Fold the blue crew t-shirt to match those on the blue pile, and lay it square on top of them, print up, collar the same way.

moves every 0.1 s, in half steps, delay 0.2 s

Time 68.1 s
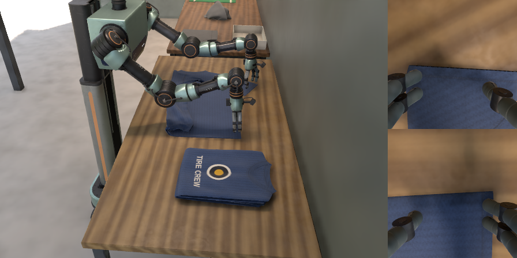C535 R550721570507600500494500400071t500456646i512543646m488544647e469685578 L580721672508600500443504418071t500545645i512456647m488457647e497673685

R497516500 L496514502500500506500
R497514500500500503500 L497512500
L497508500500500503500
hold
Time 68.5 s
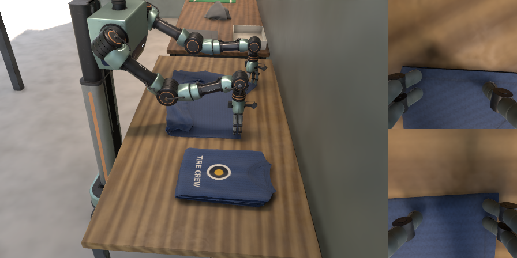C535 R550725570501600500494500400071t500456646i512543646m488544647e471683578 L580725672500600500443500418071t500545645i512456647m488457647e501667685

hold
hold
hold
R497502500 L494500500
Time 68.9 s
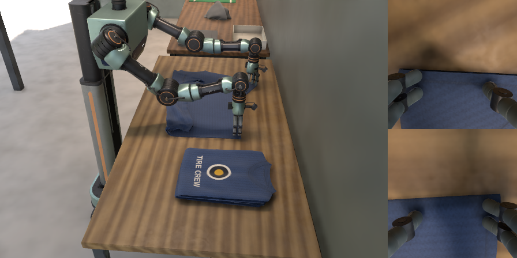C535 R550725570501600500494500400071t500456646i512543646m488544647e471683578 L580726672500600500443500418071t500545645i512456647m488457647e501666685

R499506499 L494504500
R499506499 L496506502
R497506500 L497506500
R499506501 L496506502
R499506501 L494506500
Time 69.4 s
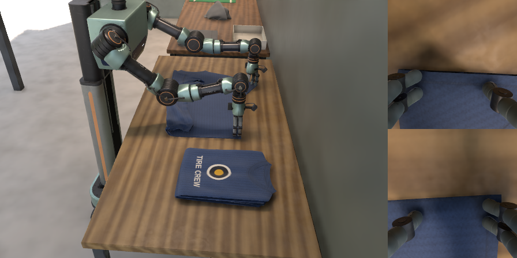C535 R550726570501600500494500400071t500455646i512543646m488543647e471683577 L580726672500600500443500418071t500545645i512456647m488457647e501666685

L497508500
R500508500 L497508500m500499500
hold
R499506501
